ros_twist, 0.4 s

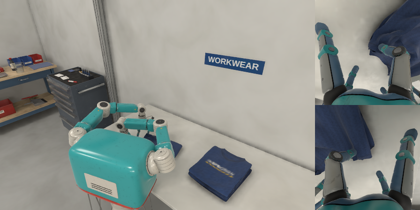R 344 130 55, 9 -6 -99, -13 99 -8, 69, tips 0 -41 123, 92 0 112, 0 42 123, -94 0 110. L 539 95 54, -9 -6 -99, -6 -100 7, 69, tips 0 41 123, 94 0 110, 0 -41 123, -96 0 108. Base. Camera -607 -539 1014, 81 35 -48, 38 -93 -4

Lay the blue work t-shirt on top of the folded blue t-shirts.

right_twist: {linear: {x: 0.005, y: -0.009, z: -0.040}, angular: {x: 0.00, y: 0.00, z: 0.00}}
right_gripper: {position: 0.070}
right_thumb: {thumb_x: 0.000, thumb_y: 0.000, thumb_z: 0.000}
right_index: {index_x: 0.000, index_y: 0.000, index_z: 0.000}
right_middle: {middle_x: 0.000, middle_y: 0.000, middle_z: 0.000}
right_ring: {ring_x: 0.000, ring_y: 0.000, ring_z: 0.000}
left_twist: {linear: {x: -0.007, y: -0.005, z: -0.040}, angular: {x: -0.02, y: -0.01, z: -0.02}}
left_gripper: {position: 0.070}
left_thumb: {thumb_x: 0.000, thumb_y: 0.000, thumb_z: 0.000}
left_index: {index_x: 0.000, index_y: 0.000, index_z: 0.000}
left_middle: {middle_x: 0.000, middle_y: 0.000, middle_z: 0.000}
left_ring: {ring_x: 0.000, ring_y: 0.000, ring_z: 0.000}
cmd_vel: {linear: {x: 0.000, y: 0.000}, angular: {z: 0.000}}
